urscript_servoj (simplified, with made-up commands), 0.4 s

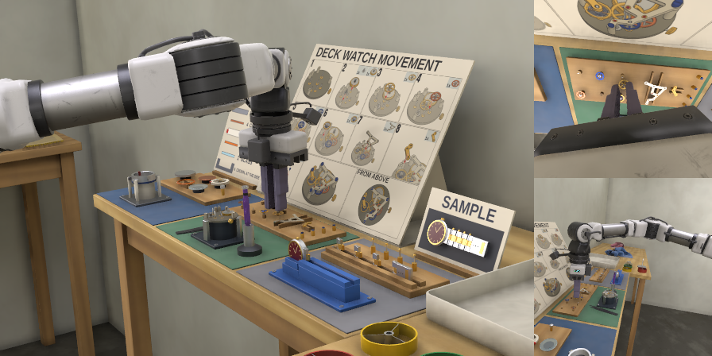R joints 18 98 -98 86 -81 82 34, 760 244 874, 0 1 -100, 55 -84 -1, 12. Torso joints 610. Base. Camera 369 -1132 1281, 26 93 -25, 96 -28 -5
servoj([0.3106, 1.7128, -1.7041, 1.5076, -1.4182, 1.4388, 0.6012])
rq_move(227)
set_torso([0.610])
set_base([0.000, 0.000, 0.0000])

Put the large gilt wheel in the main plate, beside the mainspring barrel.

servoj([0.3029, 1.7100, -1.7161, 1.4971, -1.4208, 1.4388, 0.6452])
